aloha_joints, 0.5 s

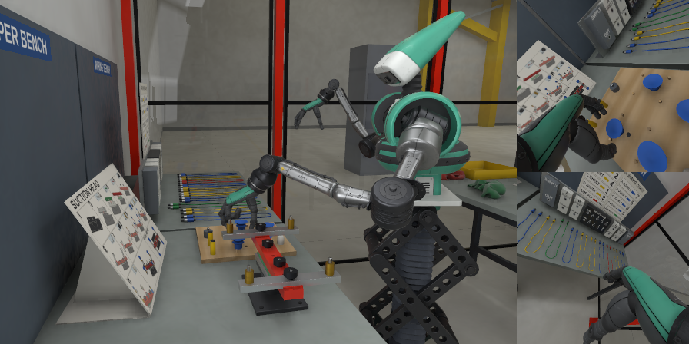R joints 17 55 38 114 63 -111 0, 377 -481 304, 0 0 -100, 100 0 0, 96, tips 15 -12 123, 21 106 124, 4 106 125, -13 107 122, -28 104 102. L joints 29 53 -26 105 46 -67 21, 531 285 74, 0 -1 -100, -99 14 0, 56, tips 15 -11 124, 23 -82 125, 6 -82 126, -10 -40 66, -21 -39 59. Torso joints 312. Base. Camera 279 1348 463, 18 -96 -20, -98 -18 1
[0.505, 0.923, -0.446, 1.836, 0.809, -1.177, 0.368, 0.58, 0.015, -0.011, 0.124, 0.023, -0.082, 0.125, 0.006, -0.082, 0.126, -0.010, -0.040, 0.066, -0.021, -0.039, 0.059, 0.305, 0.960, 0.668, 1.987, 1.105, -1.936, 0.000, 1.00, 0.015, -0.012, 0.123, 0.021, 0.106, 0.124, 0.004, 0.106, 0.125, -0.013, 0.107, 0.122, -0.028, 0.104, 0.102, 0.312, 0.000, 0.000, 0.000]

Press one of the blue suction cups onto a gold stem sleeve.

[0.512, 0.881, -0.471, 1.795, 0.752, -1.165, 0.392, 0.58, 0.015, -0.011, 0.124, 0.023, -0.082, 0.125, 0.006, -0.082, 0.126, -0.010, -0.040, 0.066, -0.021, -0.039, 0.059, 0.305, 0.960, 0.667, 1.986, 1.105, -1.936, 0.000, 1.00, 0.015, -0.012, 0.123, 0.021, 0.106, 0.124, 0.004, 0.106, 0.125, -0.013, 0.107, 0.122, -0.028, 0.104, 0.102, 0.312, 0.000, 0.000, 0.000]
